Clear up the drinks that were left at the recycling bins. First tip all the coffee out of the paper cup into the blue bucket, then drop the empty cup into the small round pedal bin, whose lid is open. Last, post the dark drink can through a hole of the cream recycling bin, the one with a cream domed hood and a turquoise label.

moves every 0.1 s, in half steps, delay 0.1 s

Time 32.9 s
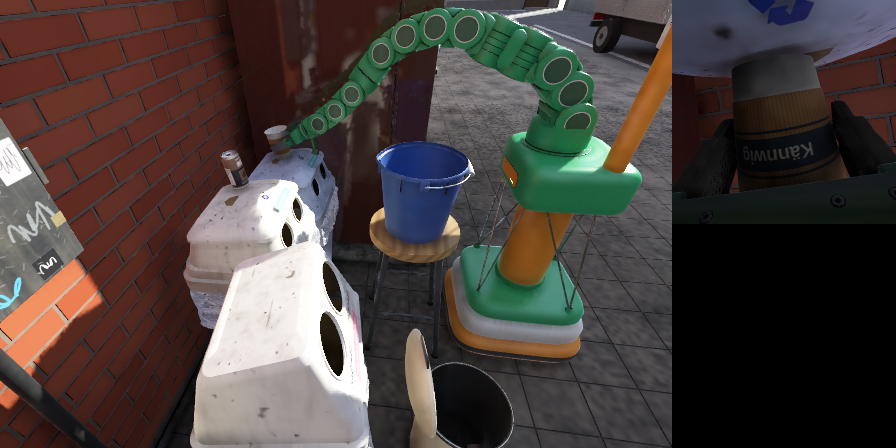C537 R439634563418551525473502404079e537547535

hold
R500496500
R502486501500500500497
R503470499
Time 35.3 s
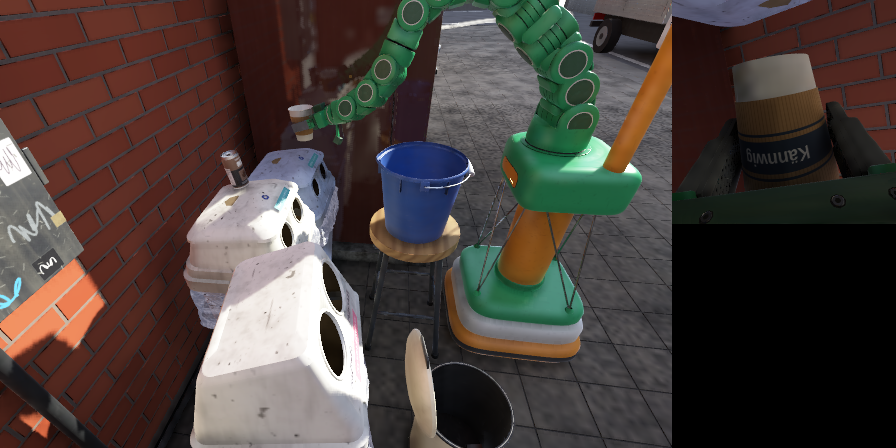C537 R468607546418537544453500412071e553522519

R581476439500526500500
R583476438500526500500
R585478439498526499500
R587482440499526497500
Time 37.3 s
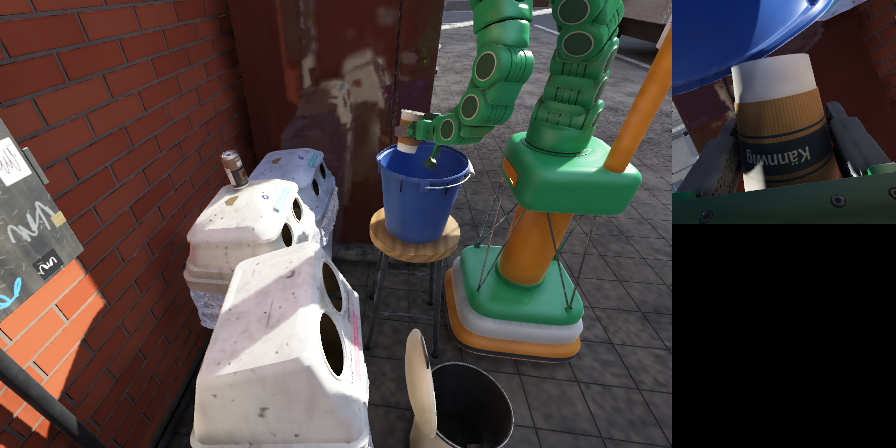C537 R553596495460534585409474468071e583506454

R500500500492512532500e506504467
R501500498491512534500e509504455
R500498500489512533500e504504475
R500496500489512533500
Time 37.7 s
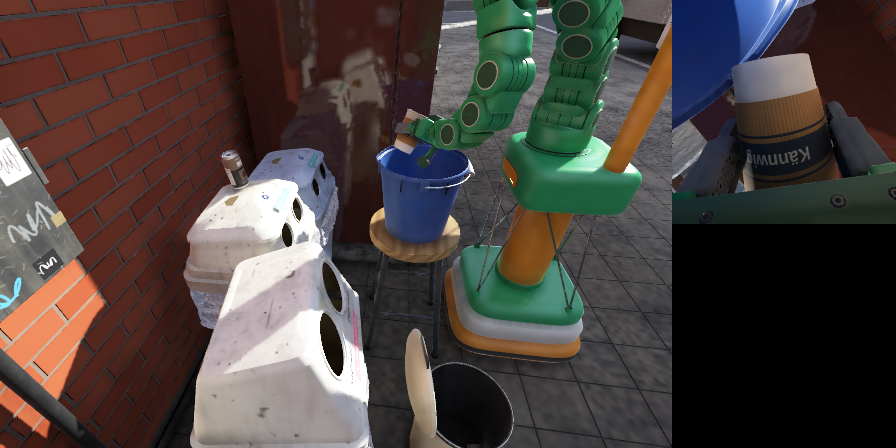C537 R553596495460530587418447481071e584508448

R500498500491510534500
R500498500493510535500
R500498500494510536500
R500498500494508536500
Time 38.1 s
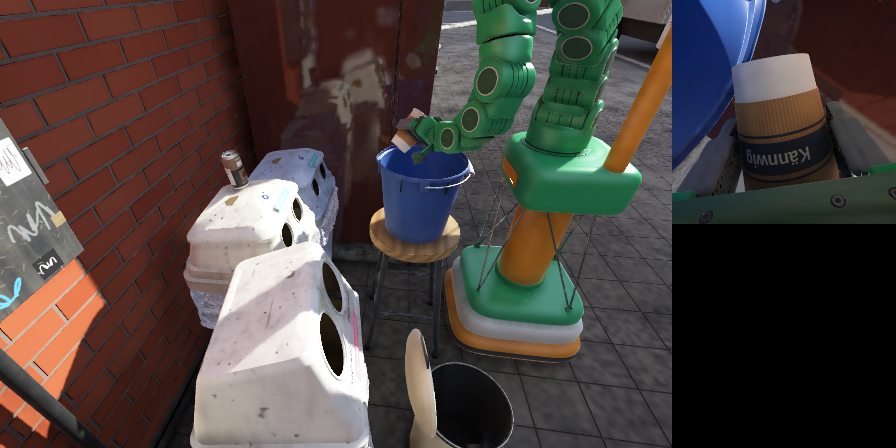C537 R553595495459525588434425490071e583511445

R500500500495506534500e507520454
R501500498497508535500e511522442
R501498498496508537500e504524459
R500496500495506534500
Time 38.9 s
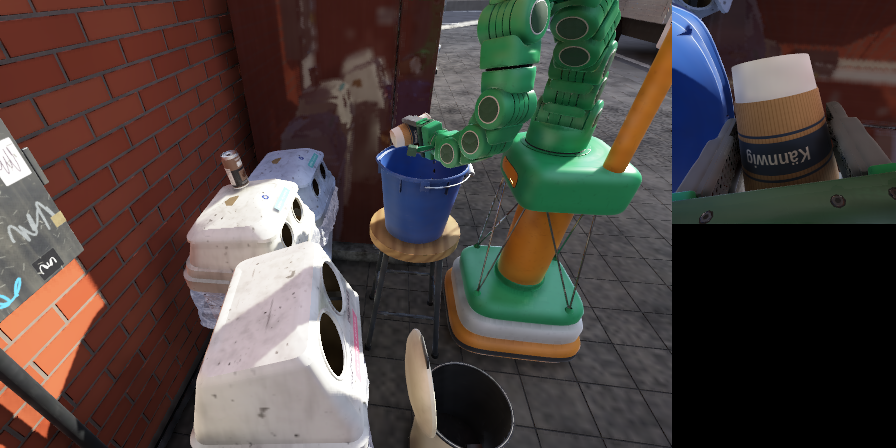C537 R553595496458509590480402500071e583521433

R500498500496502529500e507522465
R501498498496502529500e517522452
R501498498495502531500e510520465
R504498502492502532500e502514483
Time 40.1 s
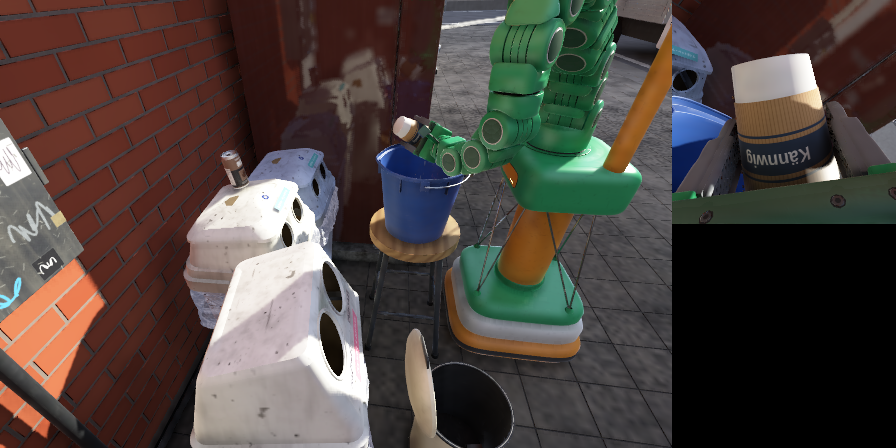C537 R555595497458500591547414522071e587527423

R502500501496500507500
hold
hold
hold
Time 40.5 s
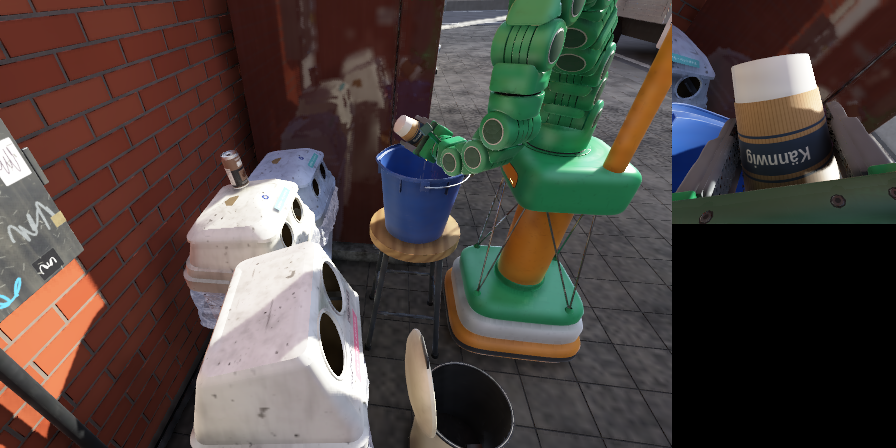C537 R555595497458500591551417524071e587527422

hold
hold
hold
hold
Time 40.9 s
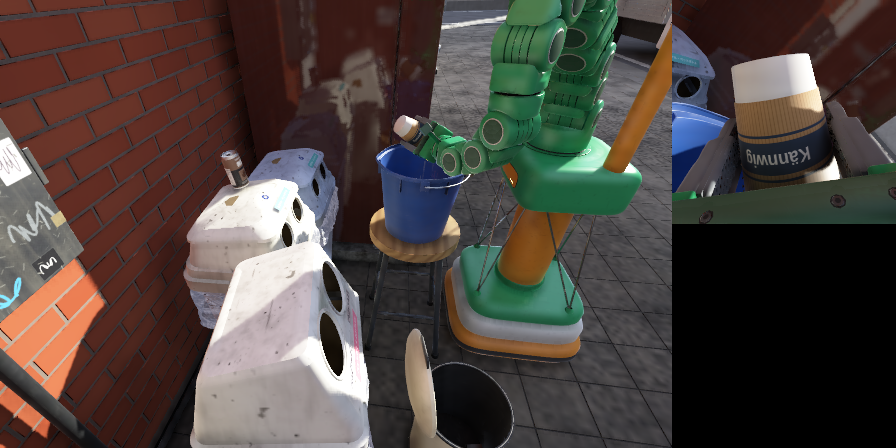C537 R555595497458500591550417524071e587527422

hold
hold
hold
hold
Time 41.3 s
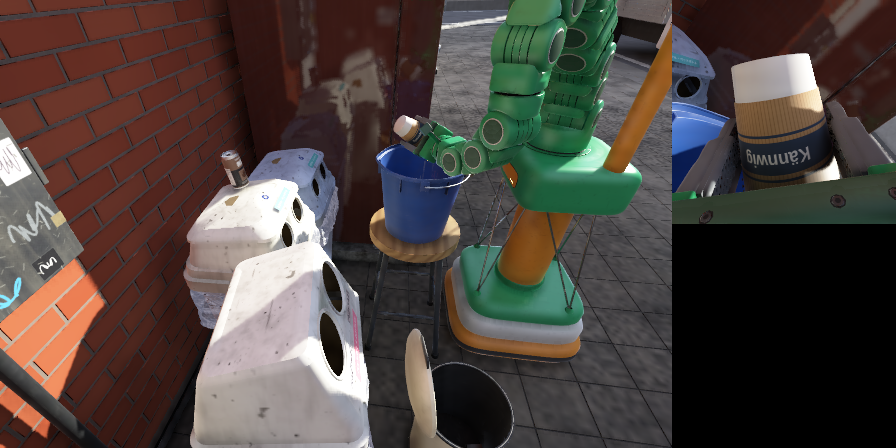C537 R555595497458500591550417524071e587527422

hold
hold
hold
hold
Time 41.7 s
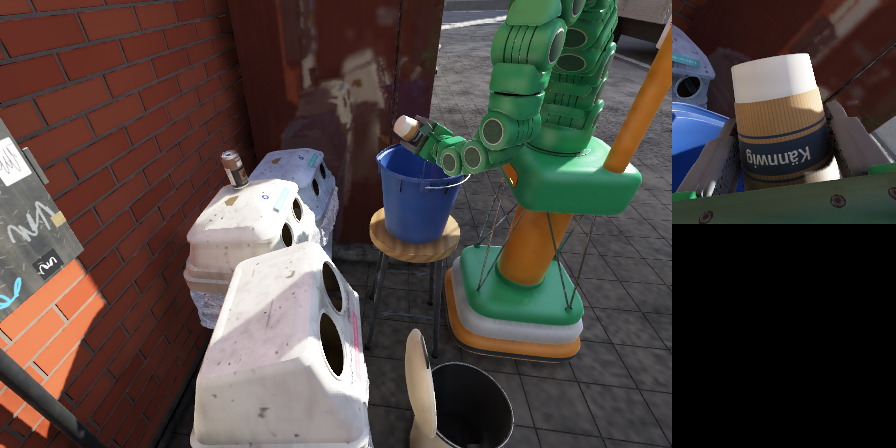C537 R555595497458500591550417524071e587527422

hold
hold
hold
hold
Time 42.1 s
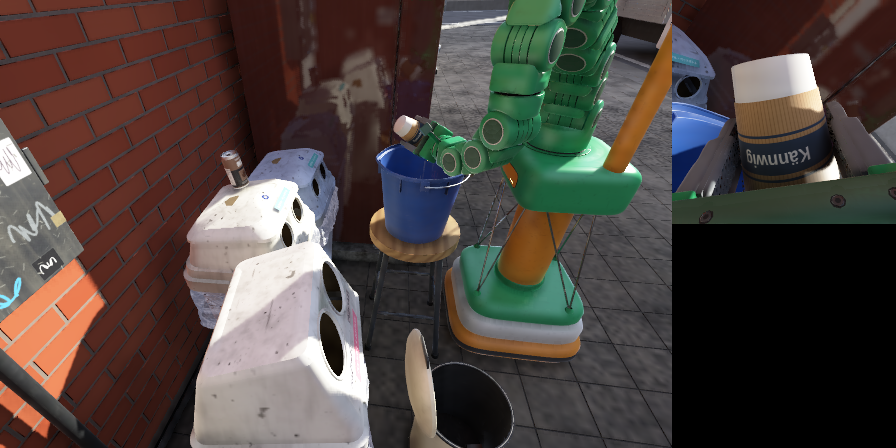C537 R555595497458500591550417524071e587527422

hold
hold
hold
hold
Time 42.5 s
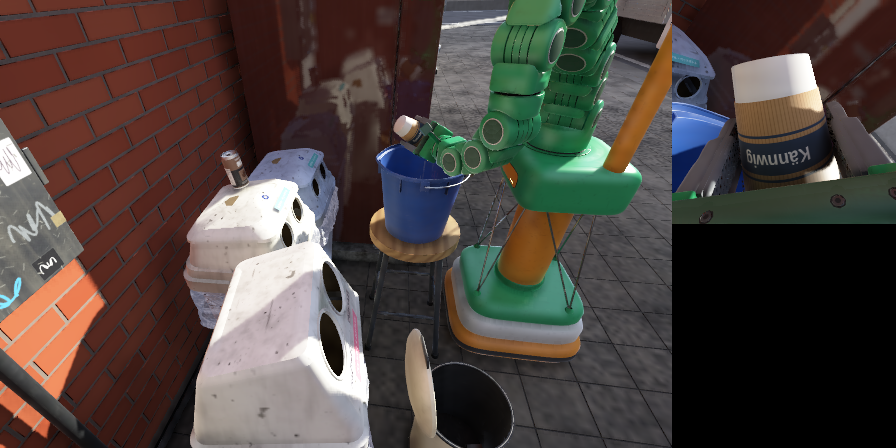C537 R555595497458500591550417524071e587527422

hold
hold
hold
hold
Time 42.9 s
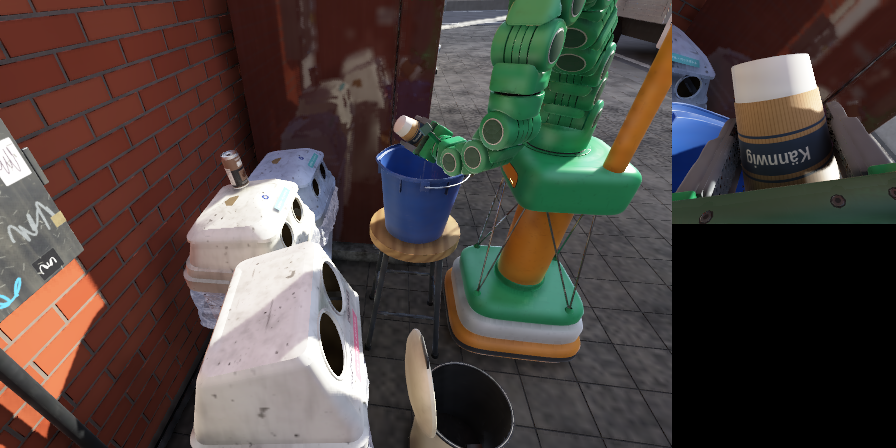C537 R555595497458500591550417524071e587527422

hold
hold
hold
hold
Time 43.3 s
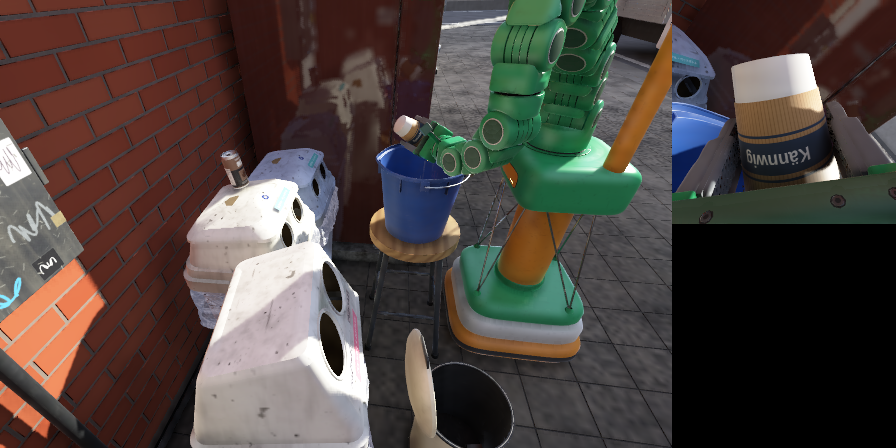C537 R555595497458500591550417524071e587527422

hold
hold
hold
hold
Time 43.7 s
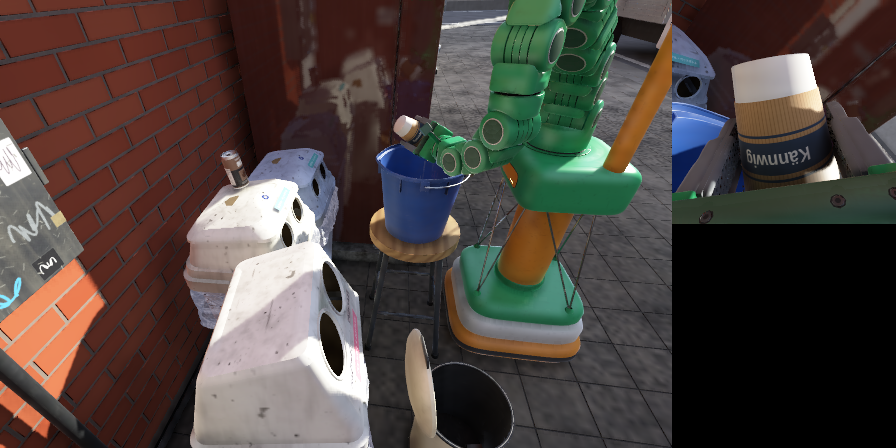C537 R555595497458500591550417524071e587527422

hold
hold
hold
hold
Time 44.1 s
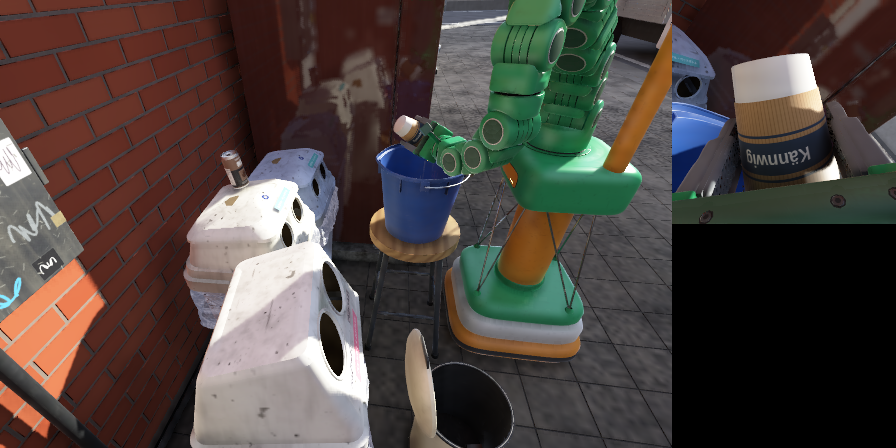C537 R555595497458500591550417524071e587527422

hold
hold
R502500483498496499500
R507504463496492495500
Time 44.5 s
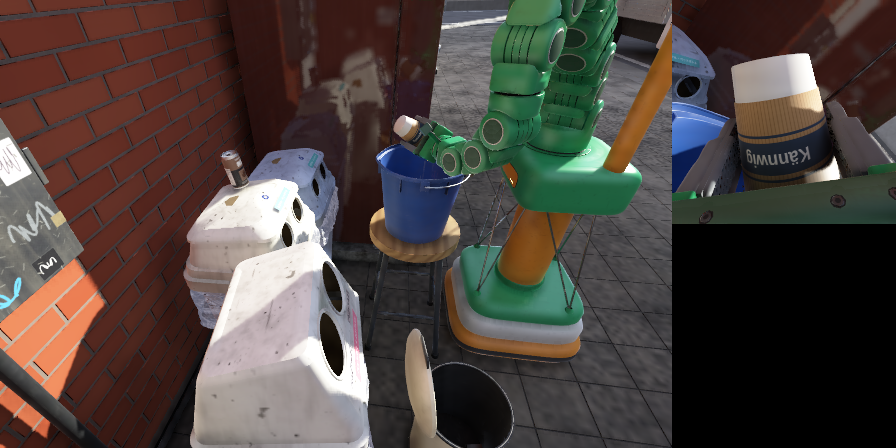C537 R555595495457501590550417525071e589527421

R512506440490484493500
R516508420487478491500
R517508405485474490500
R520508400483474489500
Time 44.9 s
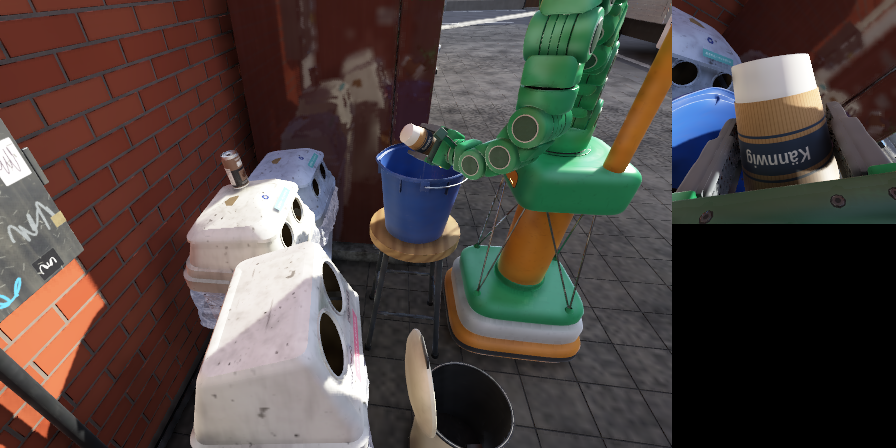C537 R558596481446510584541417537071e598523416

R522510396483472489500e587464465
R520512395483470489500e588468468
R521518398484470487500e579470476
R522522396483470484500e574472481
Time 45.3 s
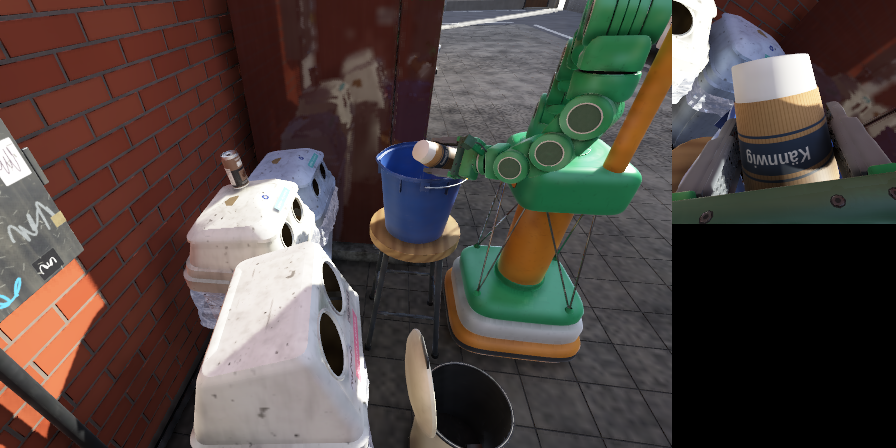C537 R562599458431525568524419554071e617516408

R522526396483470484500
R522532396484470483500
R523542399485468481500
R524548401486468479500
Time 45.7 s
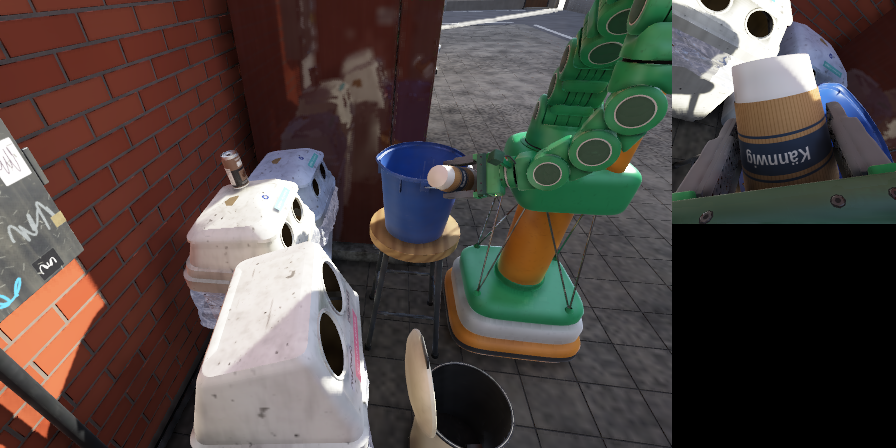C537 R568606435422540548501425566071e631512403

R523554406487468477500
R522560409487468477500e544516478
R521566414490468476500e542526477
R522572417491470475500e536532476
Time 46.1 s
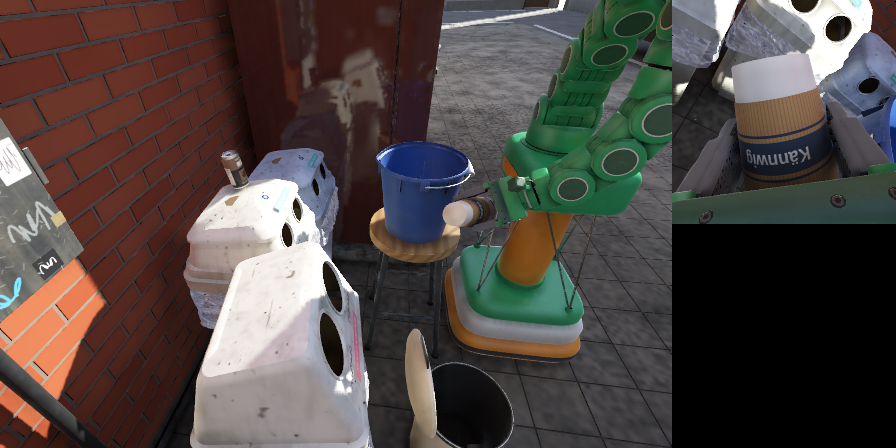C537 R573621412421558523471433569071e643516397

R522576421491470475500e533540477
R519580426492468473500e532550479
R520584434494470474500e525556479
R521584441496472473500
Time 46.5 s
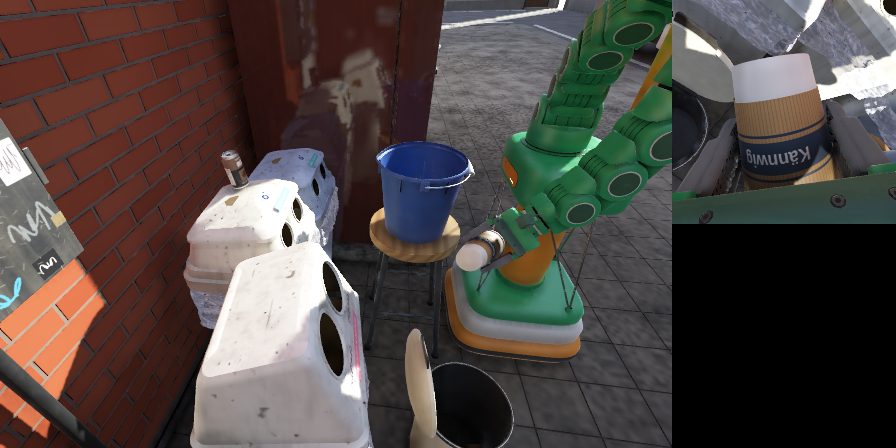C537 R577639396431572503445444562071e649527391

R519584444496472473500
R517586448496474473500
R515588447495474475500
R515588447495472475500
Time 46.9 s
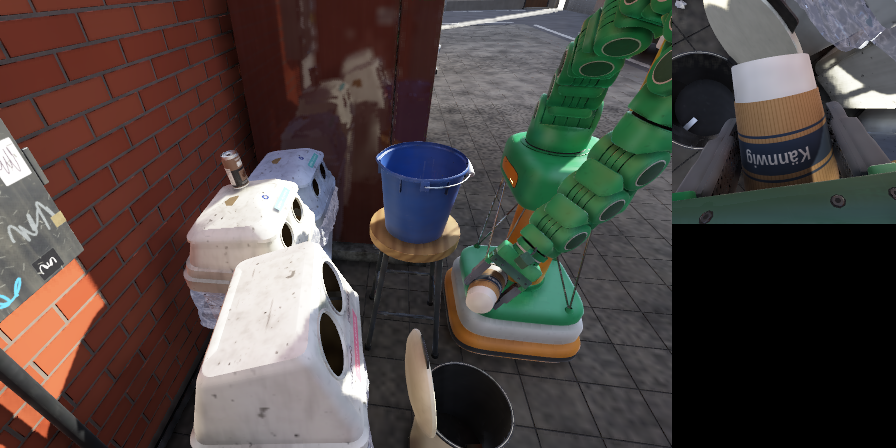C537 R581656385445583492427456552071e640534388

R514592449497474476500
R510592451496476478500e406566502
R508594459496478482500
R507596463495482484500
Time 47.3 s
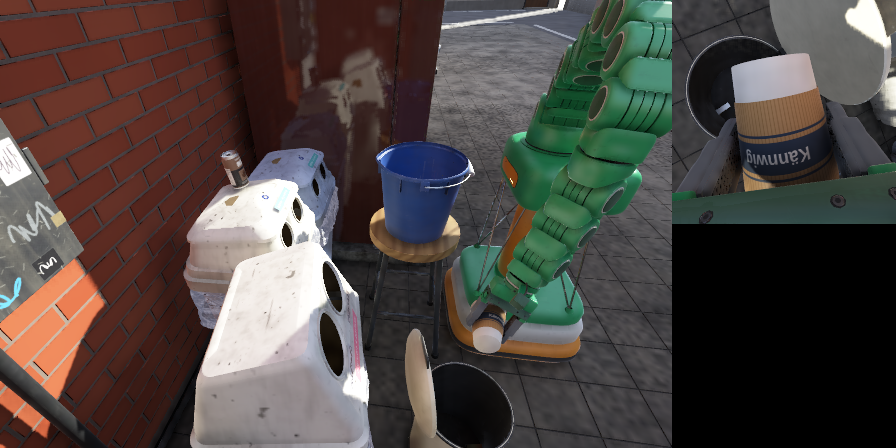C537 R585680373464591481411472536071e615550387

R503596465497486485500
R501600473498488487500
R499600477498490492500
R496600482498492495500
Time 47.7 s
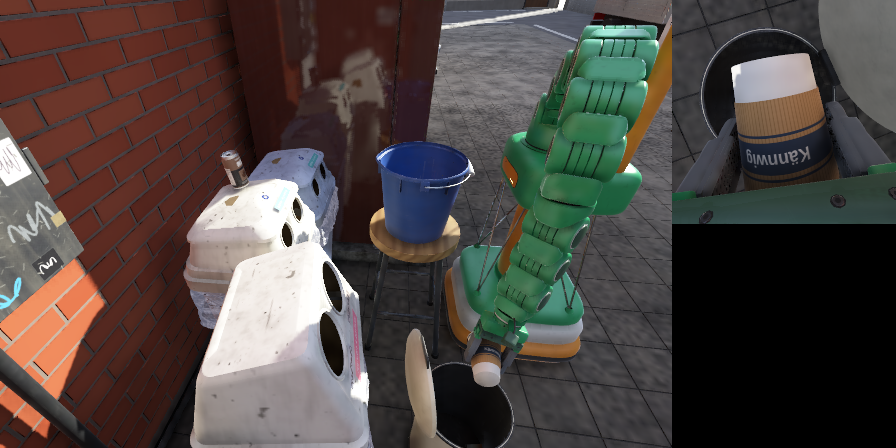C537 R587699367474594478406481528071e606565386

R491600484
R490598490
R490592493497500501500
R494582494
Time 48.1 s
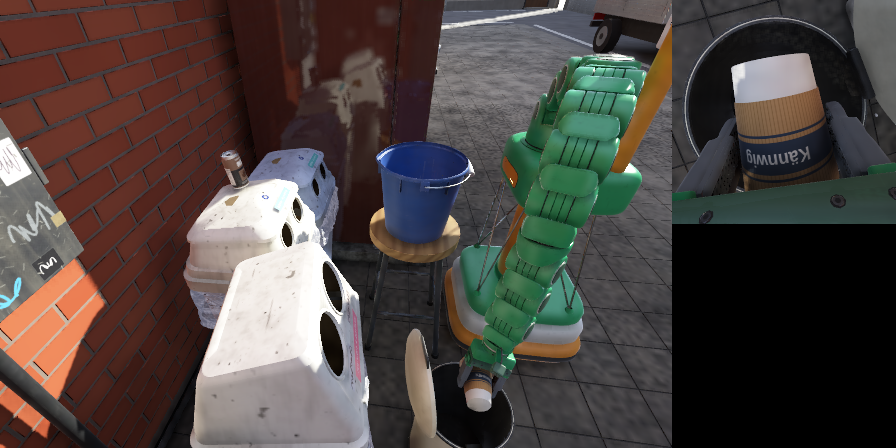C537 R585724364477594477405483526071e604592383

R492562493
R496544500
R496524500
hold
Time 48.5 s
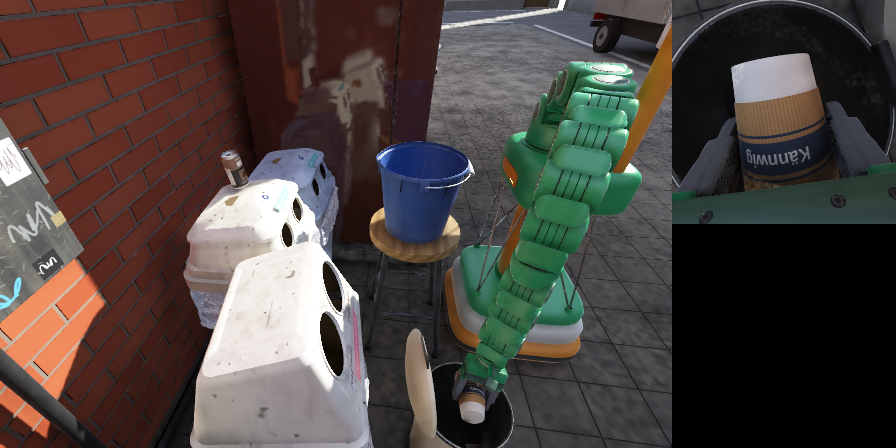C537 R584734363476594476405483526071e605603383

hold
hold
hold
hold
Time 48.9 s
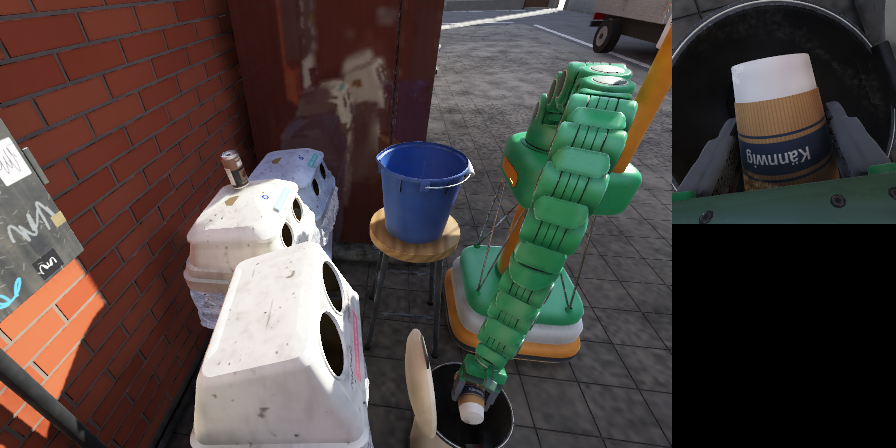C537 R584734363476594476405483526071e605603383

hold
hold
hold
hold
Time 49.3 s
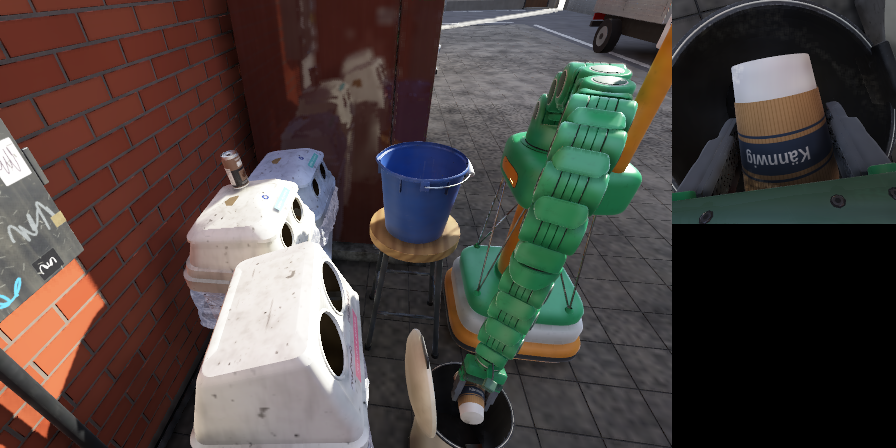C537 R584734363476594476405483526071e605603383

hold
hold
hold
hold
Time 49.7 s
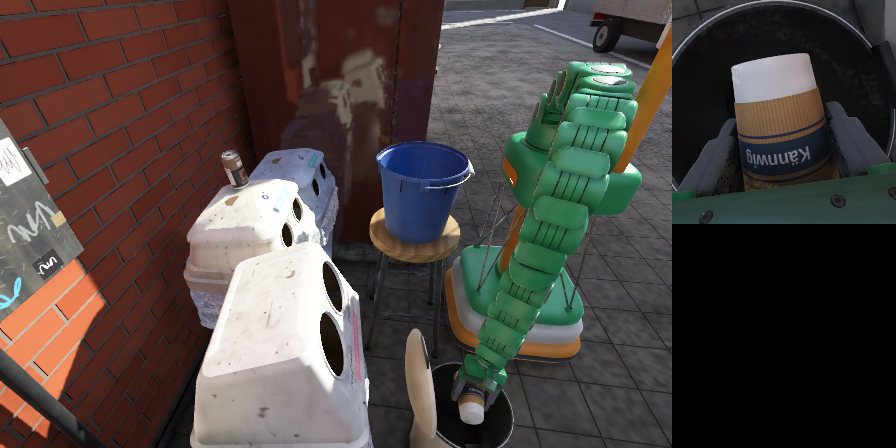C537 R584734363476594476405483526071e605603383

hold
hold
hold
hold
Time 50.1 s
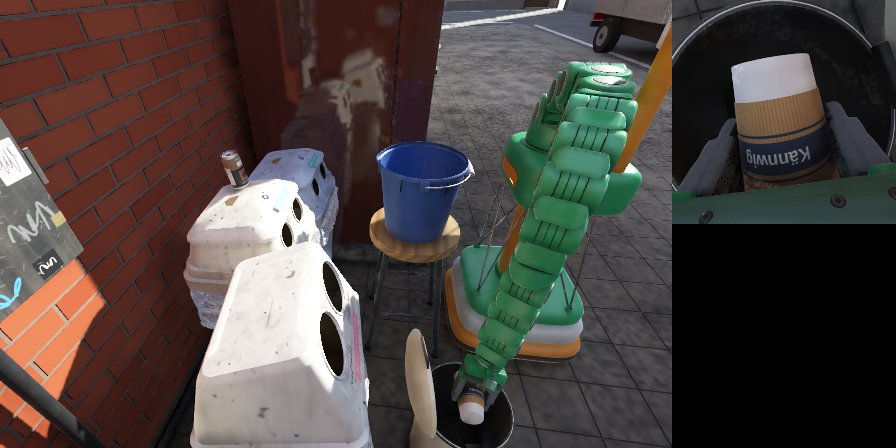C537 R584734363476594476405483526071e605603383

hold
hold
hold
hold
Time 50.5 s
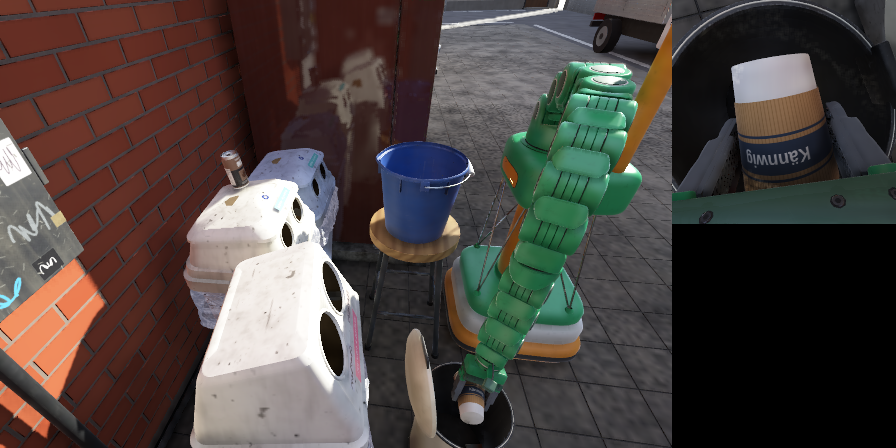C537 R584734363476594476405483526071e605603383

hold
hold
hold
hold
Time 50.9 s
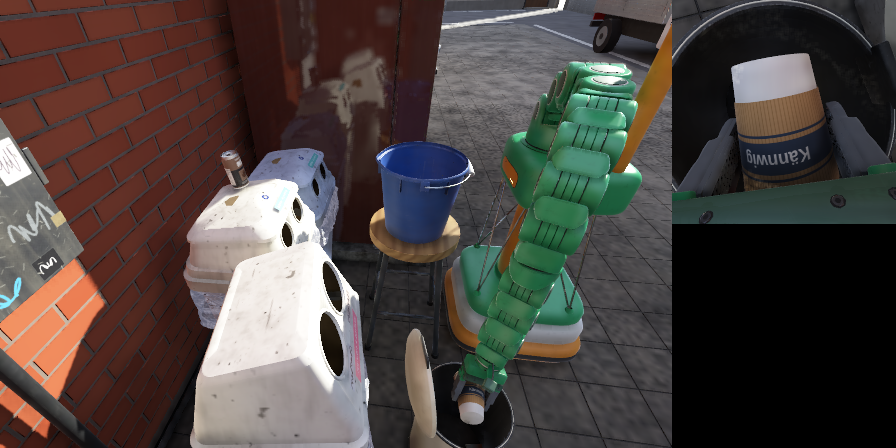C537 R584734363476594476405483526071e605603383

hold
hold
hold
hold
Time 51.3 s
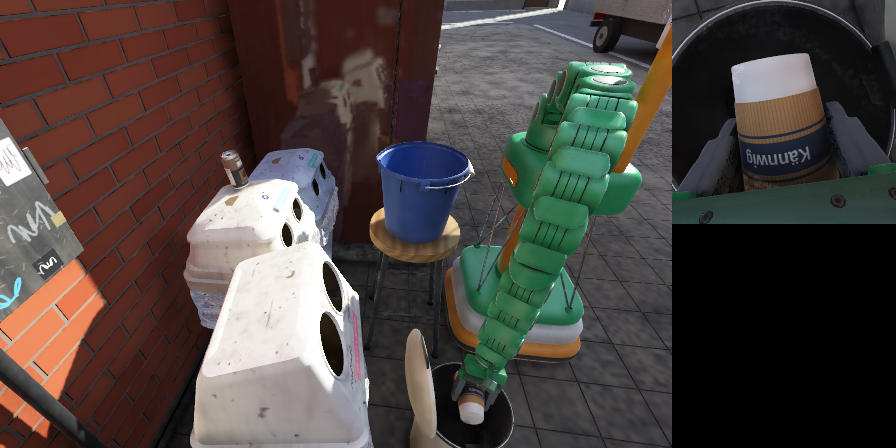C537 R584734363476594476405483526071e605603383

hold
hold
hold
hold
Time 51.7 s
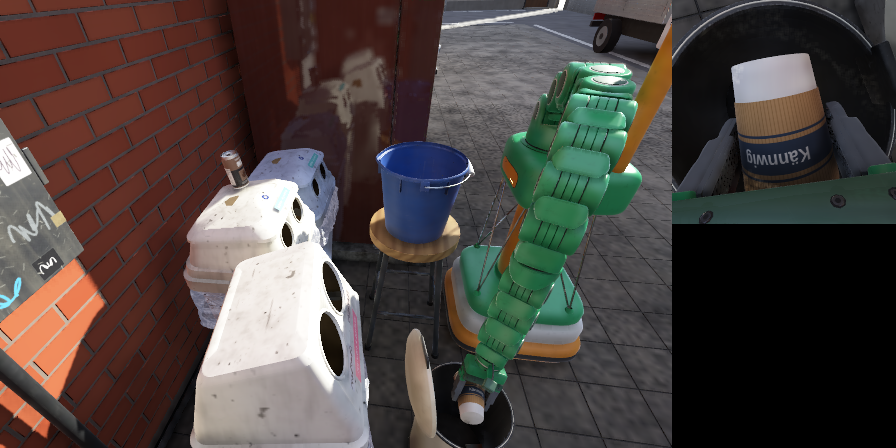C537 R584734363476594476405483526071e605603383

hold
hold
hold
hold
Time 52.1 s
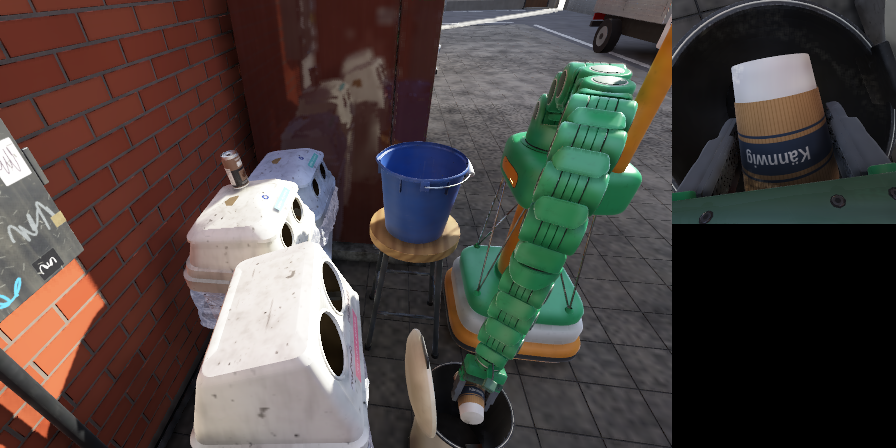C537 R584734363476594476405483526071e605603383

hold
hold
R500500500500500500523
hold
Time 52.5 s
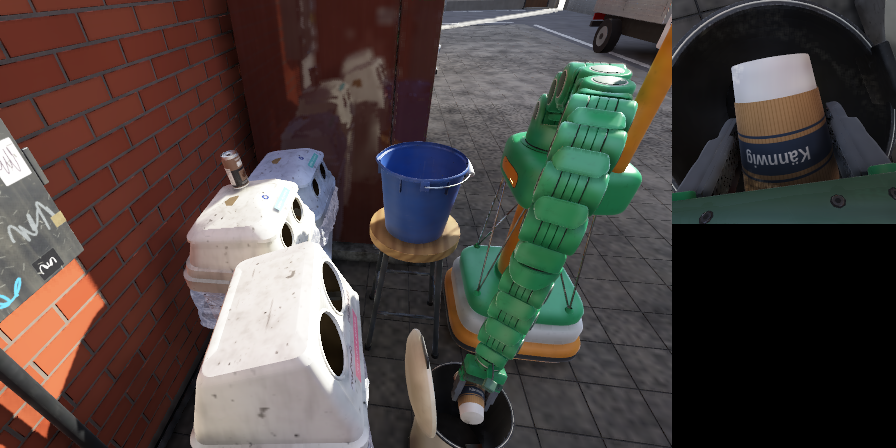C537 R584734363476594476405483526079e605603383

hold
hold
hold
hold
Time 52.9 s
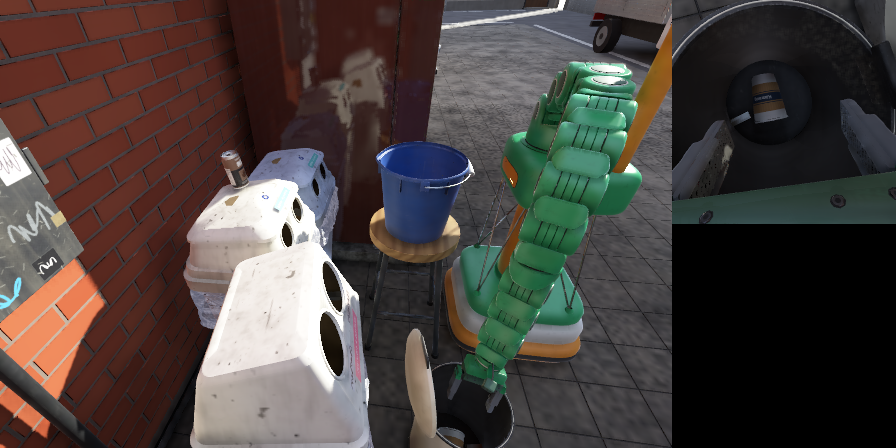C537 R584734363476594476405483526094e605603383

hold
R502482501
R503462499
R503440499
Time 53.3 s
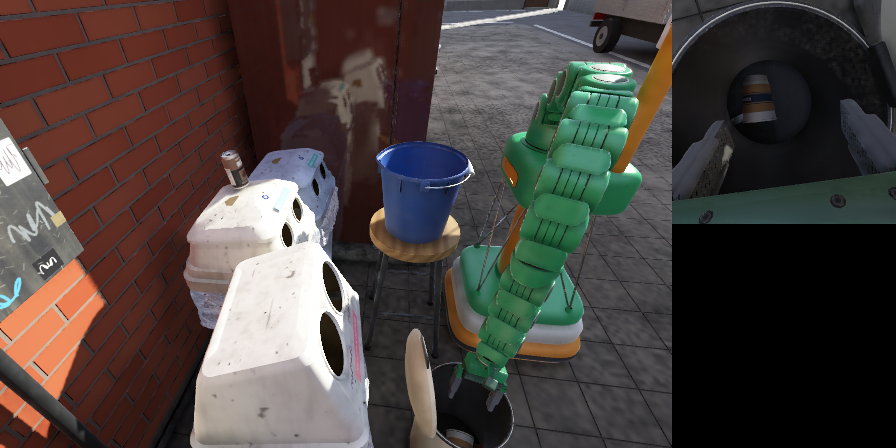C537 R584730362476594476405482526094e604599383

R505422503
R507406504
R505396498
R507396504
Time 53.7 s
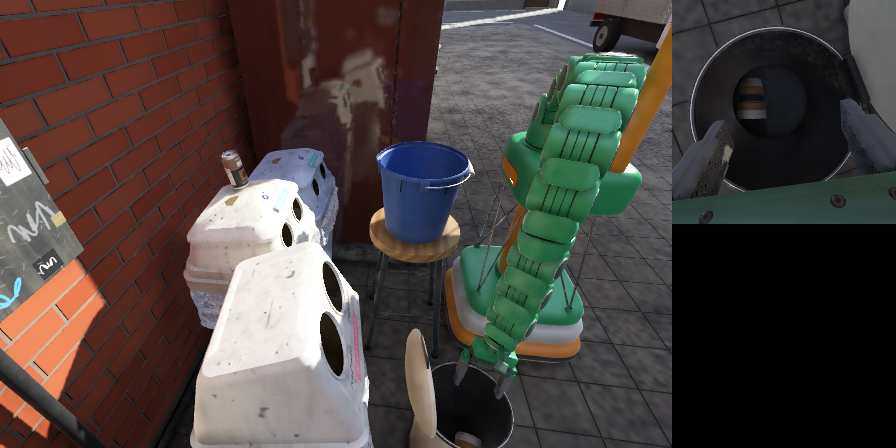C537 R586710363476594475405483526094e603579385

R503392504e507392508
R498392508500502500500e509394512
R493394512e510396519
R489392512497504501500e506396526
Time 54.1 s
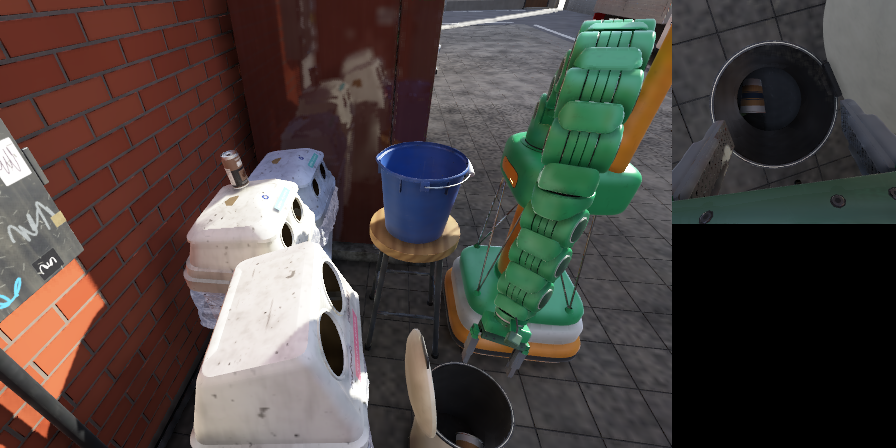C537 R586689363475594475405482527094e604561387

R487396520497504501500
R481396522497506501500
R476394523496506503500
R475402530496506503500
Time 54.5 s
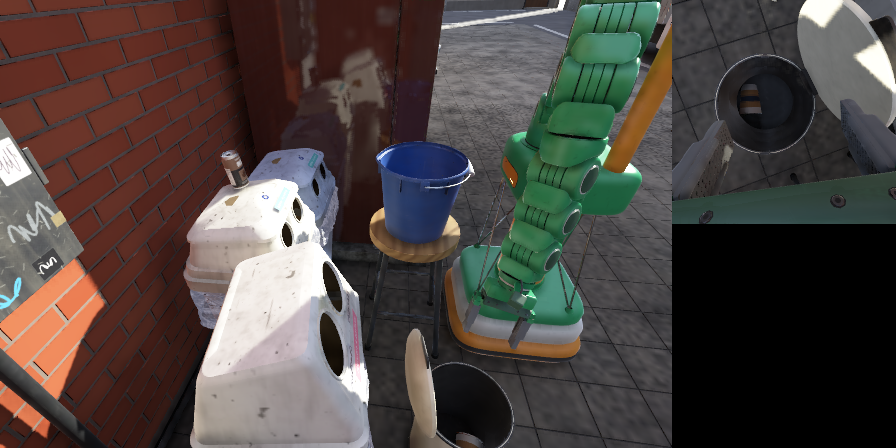C537 R582662368473592473407482531094e605533397

R467400532495508504500
R463402535494510503500
R461404538494510503500
R461406538495510504500
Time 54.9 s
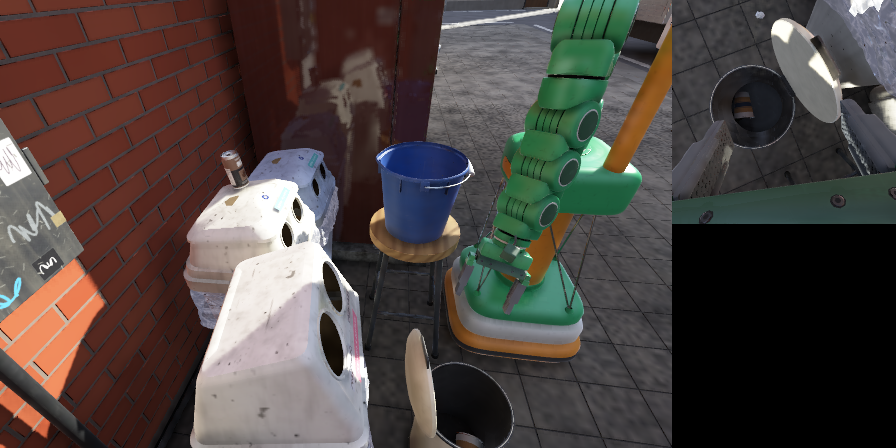C537 R574641376469590470409481538094e604514411

R457404538493510505500
R454406539493510505500
R452408542494512503500
R450412546494512503500
